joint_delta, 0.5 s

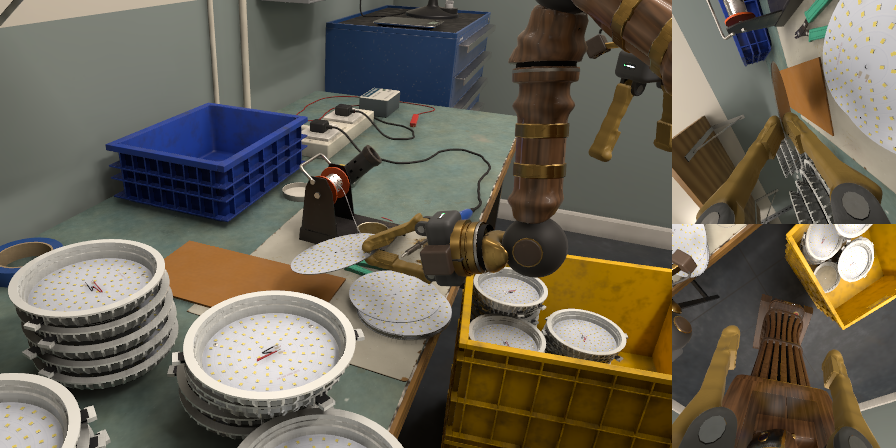R joints 119 4 82 97 117 81 -91, 359 64 1004, 0 0 -100, 0 -100 0, 100. L joints 118 0 -5 131 34 81 -78, 450 388 861, 74 60 -30, -24 -19 -95, 1. Torso joints 334. Camera -148 701 1239, 82 -35 -45, -38 -92 2

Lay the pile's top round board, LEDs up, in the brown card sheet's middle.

R500500500500500500500500 L535604416284450201388499
